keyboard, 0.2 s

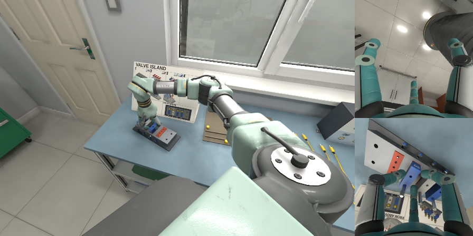R -132 547 478, 7 100 2, -83 5 55, 38, tips 0 -29 147, 23 13 147, -23 13 146. L -435 294 -57, 0 100 0, 79 0 61, 142, tips 0 82 147, 71 -41 147, -71 -41 147. Base. Head -38 46. Camera 1391, 0 72 70, 100 0 0

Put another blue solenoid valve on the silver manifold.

R> r1 z2 index 1 1 0
